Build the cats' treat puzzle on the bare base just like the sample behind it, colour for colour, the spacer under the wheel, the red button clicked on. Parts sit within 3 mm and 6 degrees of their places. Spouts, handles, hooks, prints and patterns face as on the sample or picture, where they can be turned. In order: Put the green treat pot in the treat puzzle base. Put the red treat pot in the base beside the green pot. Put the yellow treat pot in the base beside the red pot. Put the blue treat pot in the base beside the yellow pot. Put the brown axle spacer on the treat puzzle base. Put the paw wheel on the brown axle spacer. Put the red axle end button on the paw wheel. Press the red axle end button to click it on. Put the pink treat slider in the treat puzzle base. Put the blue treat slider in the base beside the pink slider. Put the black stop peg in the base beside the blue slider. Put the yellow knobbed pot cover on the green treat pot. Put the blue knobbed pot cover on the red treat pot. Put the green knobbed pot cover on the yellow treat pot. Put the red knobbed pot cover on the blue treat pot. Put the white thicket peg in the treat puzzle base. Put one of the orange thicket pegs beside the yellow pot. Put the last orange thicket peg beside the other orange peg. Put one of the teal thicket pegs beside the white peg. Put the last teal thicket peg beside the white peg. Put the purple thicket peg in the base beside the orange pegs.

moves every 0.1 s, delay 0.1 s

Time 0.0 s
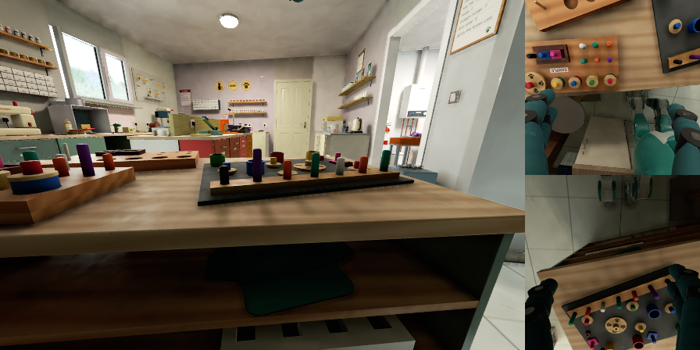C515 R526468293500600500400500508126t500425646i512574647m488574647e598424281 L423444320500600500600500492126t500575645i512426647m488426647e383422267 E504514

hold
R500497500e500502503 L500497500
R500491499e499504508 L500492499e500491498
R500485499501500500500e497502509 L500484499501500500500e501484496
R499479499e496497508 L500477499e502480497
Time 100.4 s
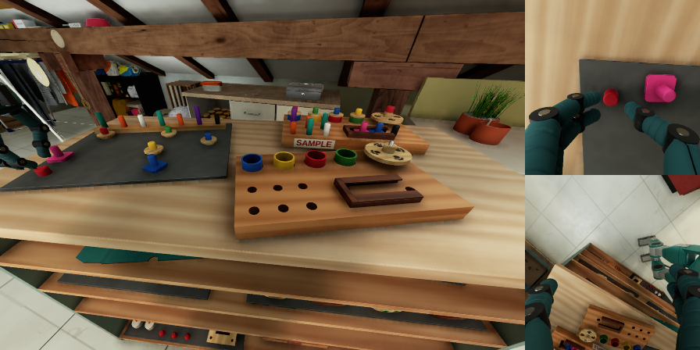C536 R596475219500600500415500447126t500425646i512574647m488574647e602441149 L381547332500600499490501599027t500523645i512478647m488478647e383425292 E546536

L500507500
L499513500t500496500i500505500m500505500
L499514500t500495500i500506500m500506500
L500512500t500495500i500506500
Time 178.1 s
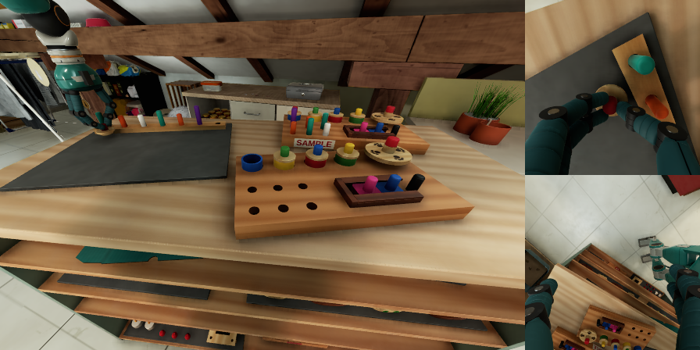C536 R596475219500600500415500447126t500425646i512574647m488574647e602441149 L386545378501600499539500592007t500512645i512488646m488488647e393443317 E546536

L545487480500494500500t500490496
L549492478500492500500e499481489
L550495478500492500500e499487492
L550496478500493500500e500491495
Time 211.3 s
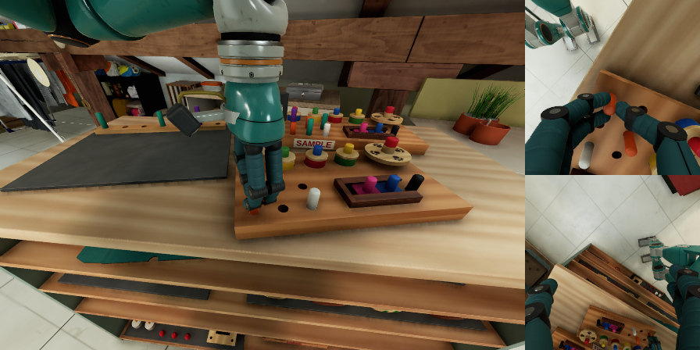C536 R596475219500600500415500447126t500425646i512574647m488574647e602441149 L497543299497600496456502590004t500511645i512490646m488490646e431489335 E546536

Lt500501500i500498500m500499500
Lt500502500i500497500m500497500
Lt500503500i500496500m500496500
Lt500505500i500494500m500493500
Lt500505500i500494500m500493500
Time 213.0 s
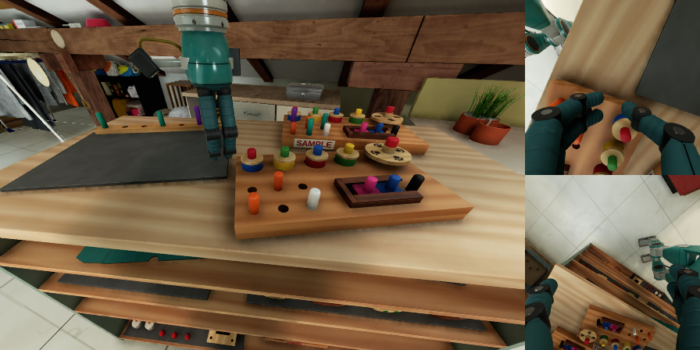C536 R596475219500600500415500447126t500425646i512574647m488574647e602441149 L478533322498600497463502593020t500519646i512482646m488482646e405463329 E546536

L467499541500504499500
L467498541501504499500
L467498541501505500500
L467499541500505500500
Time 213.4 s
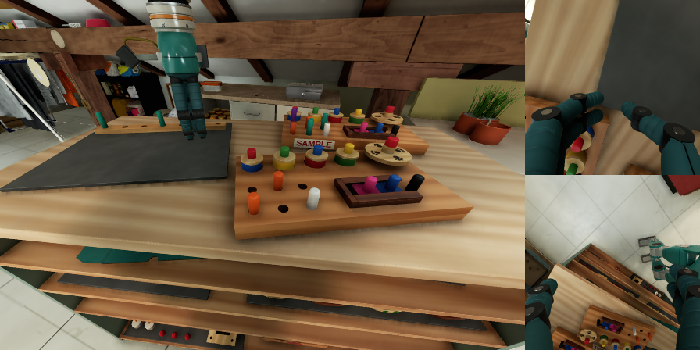C536 R596475219500600500415500447126t500425646i512574647m488574647e602441149 L463533340499600497469502595020t500519646i512482646m488482646e397446321 E546536

L467499541500504500500
L466498541501504500500
L466499540501505500500
L466499541501505500500
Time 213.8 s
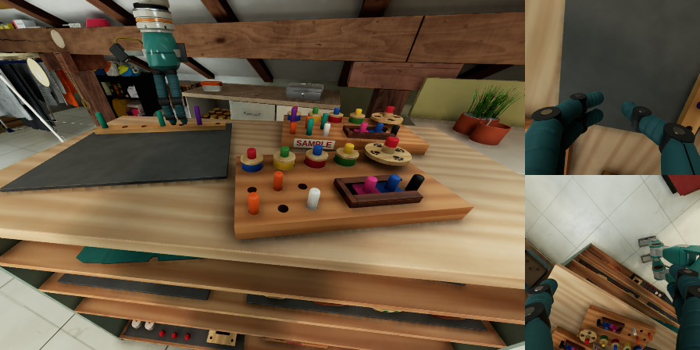C536 R596475219500600500415500447126t500425646i512574647m488574647e602441149 L449532358500600498475502597020t500519646i512482646m488482646e396439318 E546536

L467499541501504500500
L467498541501504500500
L467498541501505500500
L466499541501505500500
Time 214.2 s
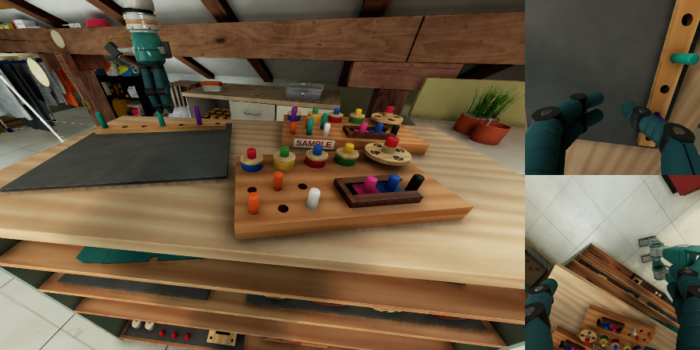C536 R596475219500600500415500447126t500425646i512574647m488574647e602441149 L434532376501600499482501598020t500519646i512482646m488482646e396443319 E546536

L467500541501505500500
L469502539501504500500
L473506534501503500500
L482511523
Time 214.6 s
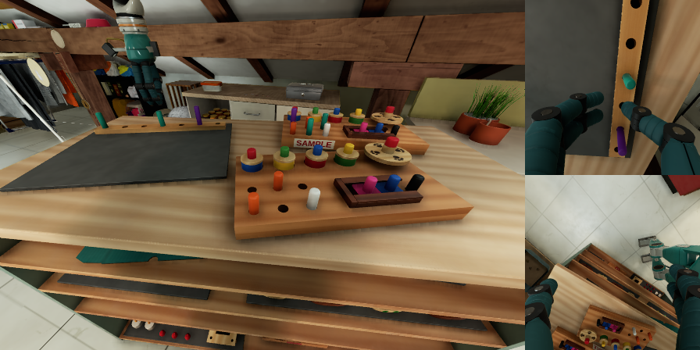C536 R596475219500600500415500447126t500425646i512574647m488574647e602441149 L421533392502600499488501599020t500519646i512482646m488482646e398455324 E546536

L490513512
L495508504
hold
L500500500
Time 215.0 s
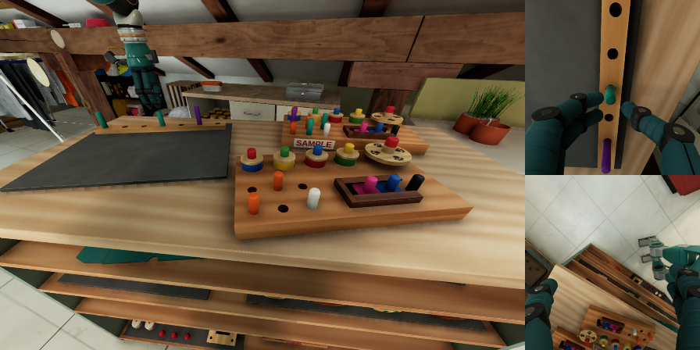C536 R596475219500600500415500447126t500425646i512574647m488574647e602441149 L418537395502600499488501599020t500519646i512482646m488482646e399459325 E546536

hold
L500502500
L500507500
L500512500t500495500i500503501m500503501
L500513500i500504501m500504501
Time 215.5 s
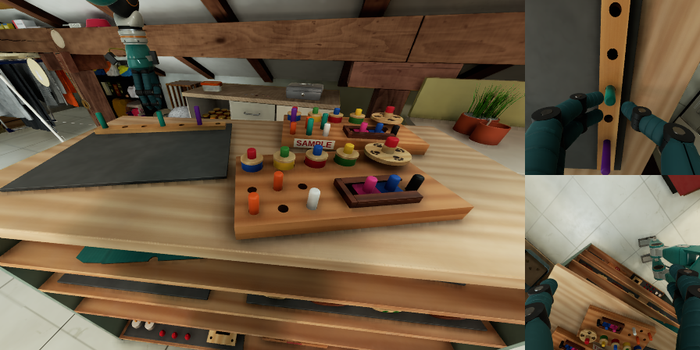C536 R596475219500600500415500447126t500425646i512574647m488574647e602441149 L418539395501600499488501599020t500519646i512482646m488482646e399461325 E546536

L500511500t500494500i500504500m500505500e502503502
L500507500t500494500i500506500m500506500e502501502
Lt500494500i500506500m500506500
Lt500499500m500501500
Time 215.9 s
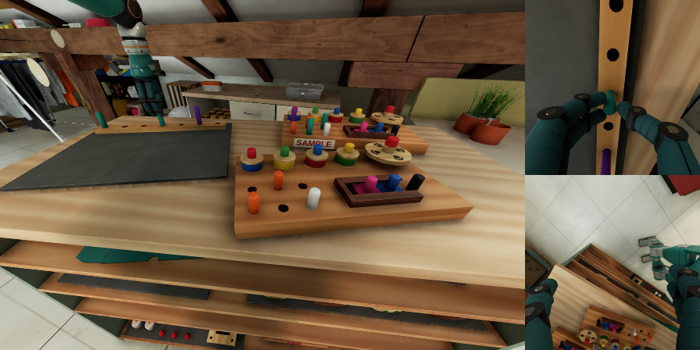C536 R596475219500600500415500447126t500425646i512574647m488574647e602441149 L418542395501600499488501599009t500512646i512487647m488486647e399461326 E546536

L500500500t500498499i500502499m500502499
L500499500t500494497i500503498m500505498
L500496500t500490496i500505497m500508497
L500490500
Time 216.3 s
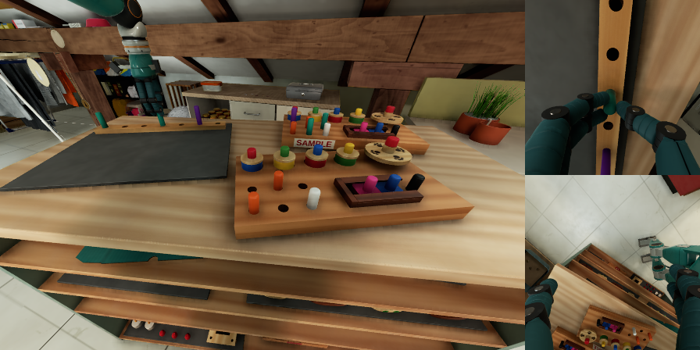C536 R596475219500600500415500447126t500425646i512574647m488574647e602441149 L418542395501600500488501599007t500512646i512488647m488487647e399461326 E546536

L501483499t500492497
L505474496
L512469490
L524470480
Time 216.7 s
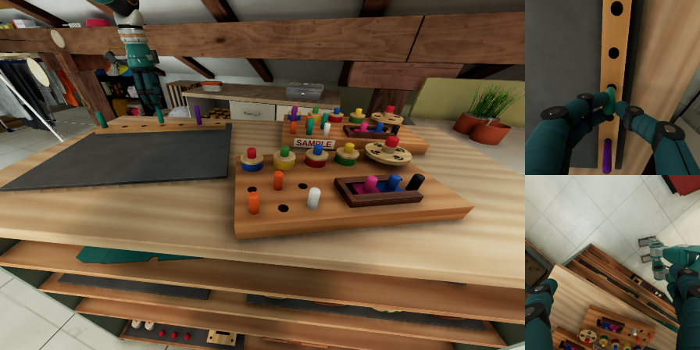C536 R596475219500600500415500447126t500425646i512574647m488574647e602441149 L420533394501600500488500599006t500511646i512489646m488488647e398454324 E546536

L535477471499501500500
L540485466
L542491465
L542495465t500491496i500506498m500508497
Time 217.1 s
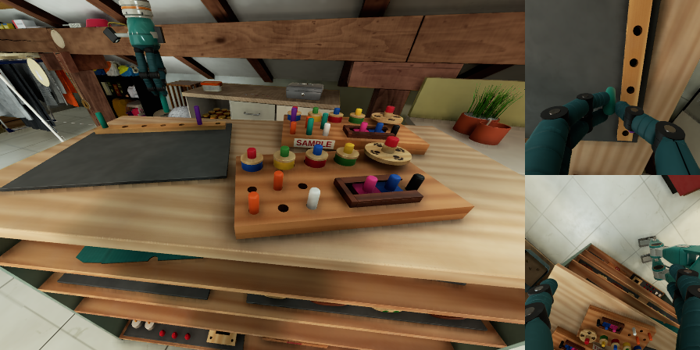C536 R596475219500600500415500447126t500425646i512574647m488574647e602441149 L435524382501600499489501599006t500511646i512489646m488488647e397443320 E546536

L543498465i500507498
L543499465m500509497
L543500465t500491496
L543500465
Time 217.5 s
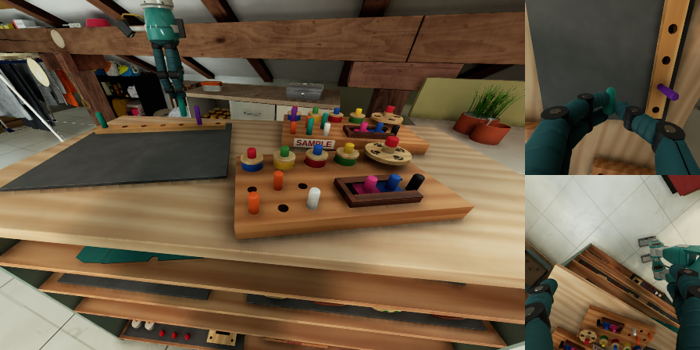C536 R596475219500600500415500447126t500425646i512574647m488574647e602441149 L453523366501600499489501599005t500510645i512489647m488488647e397444321 E546536

L543500465
L543500465
L543500465e518528517
L543500465e526528519
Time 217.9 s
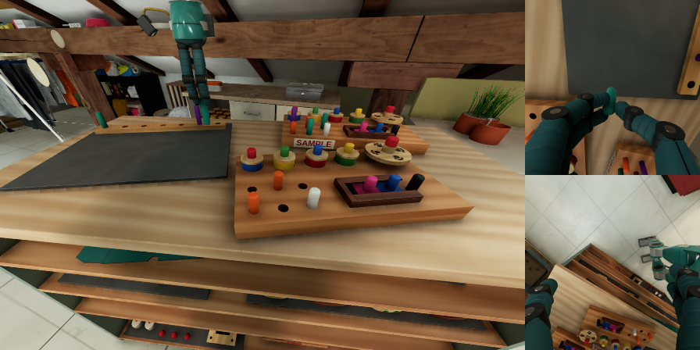C536 R596475219500600500415500447126t500425646i512574647m488574647e602441149 L472522351500600499489501599005t500510645i512489647m488488647e403455327 E546536

L543500465
L543500465
L543501465
L542502467
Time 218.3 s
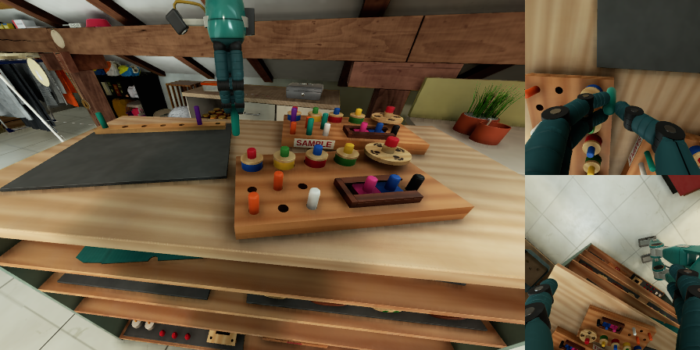C536 R596475219500600500415500447126t500425646i512574647m488574647e602441149 L491522335500600499490501599005t500510645i512489647m488488647e418468335 E546536

L539504468
L532505474
L525505480
L521507483499500499500
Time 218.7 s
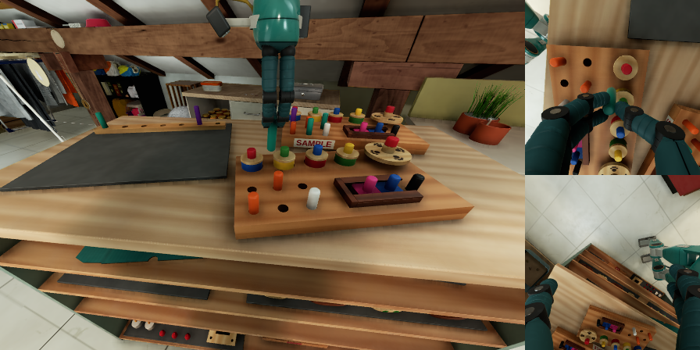C536 R596475219500600500415500447126t500425646i512574647m488574647e602441149 L507524322499600499490501599005t500510645i512489647m488488647e436477338 E546536

L520510484
L518513485
L516516487
L510518492
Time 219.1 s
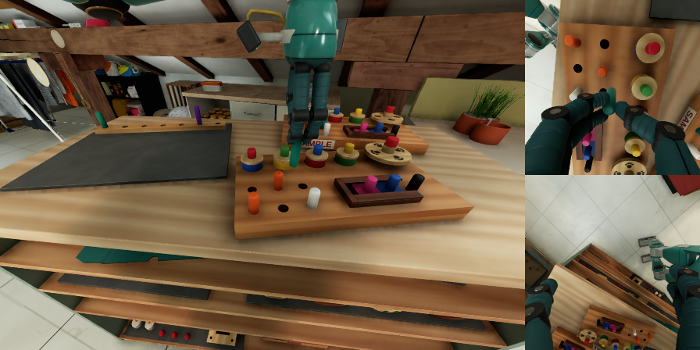C536 R596475219500600500415500447126t500425646i512574647m488574647e602441149 L515529315500600498490501599005t500510645i512489647m488488647e445482338 E546536

L505516496
L502510499
hold
hold
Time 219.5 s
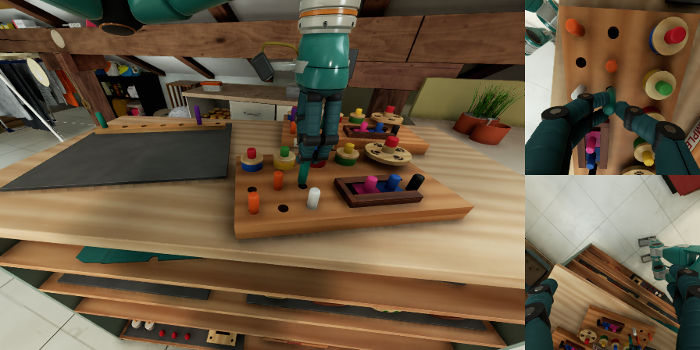C536 R596475219500600500415500447126t500425646i512574647m488574647e602441149 L518534314500600499490501599005t500510645i512489647m488488647e446485337 E546536

hold
L500501500499500500500t500489495i500509496m500510495
L500501501498500499500m500511495
L500502501498500499500
L501502501498500499500m500510496
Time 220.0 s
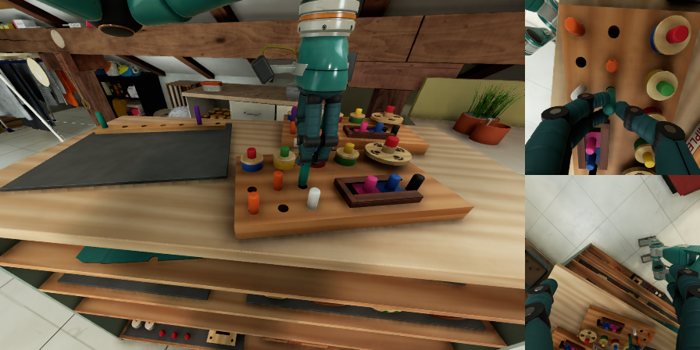C536 R596475219500600500415500447126t500425646i512574647m488574647e602441149 L518535314501600497490503599005t500510645i512489646m488488647e445485337 E546536

L501504500
L500506500
L499508500
L499509500
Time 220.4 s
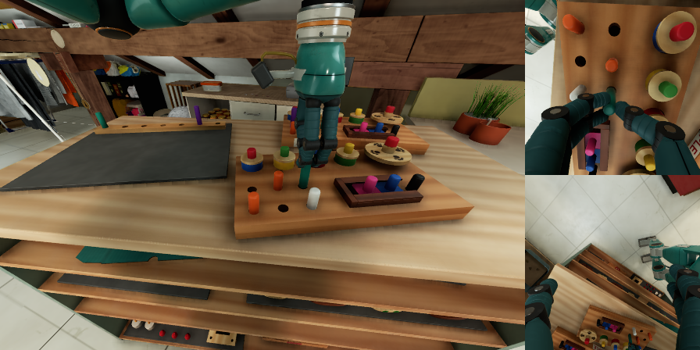C536 R596475219500600500415500447126t500425646i512574647m488574647e602441149 L518537314502600495490505599005t500510645i512490646m488488647e445487337 E546536

L499513500
L499513500
L499511499
hold
